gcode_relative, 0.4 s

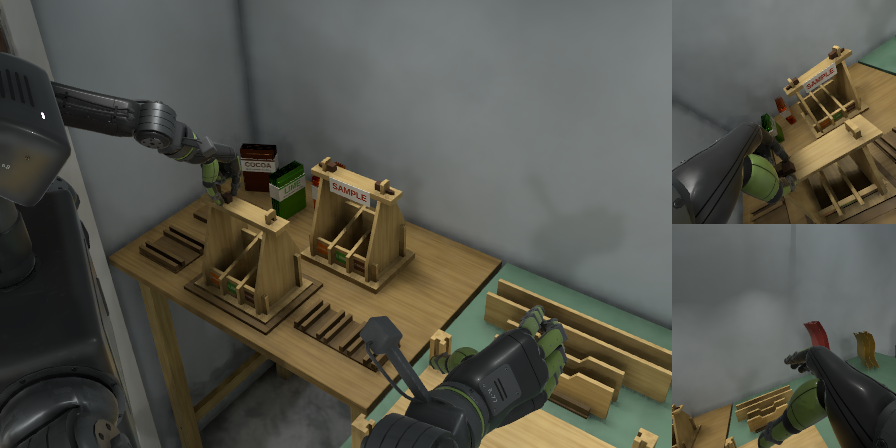R 474 -208 446, 36 76 -55, 92 -18 35, 96, tips 15 -12 123, 21 106 124, 4 106 125, -13 107 122, -28 104 102. L 352 514 218, 5 -7 -100, -86 -51 -1, 11, tips 15 -29 124, 16 -65 126, 7 -44 72, -10 -40 64, -21 -39 58. Base. Camera 135 -672 1027, 28 75 -60, 93 -38 -4

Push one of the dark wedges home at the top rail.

T2 G91 G1 X3.9 Y-17.4 Z1.9 A0.0 B0.0 C0.0 S11.2
T2 M100 (middle) -1.0 0.4 1.6
T2 M100 (little) -0.2 0.3 1.2
